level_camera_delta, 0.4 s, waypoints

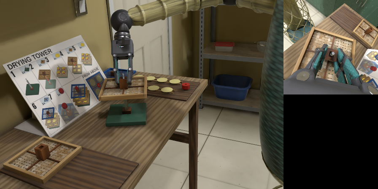R -97 403 1000, -2 82 -57, -100 0 3, 30. Camera 560, -3 43 90, 100 7 0

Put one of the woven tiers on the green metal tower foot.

R501564500500500500470
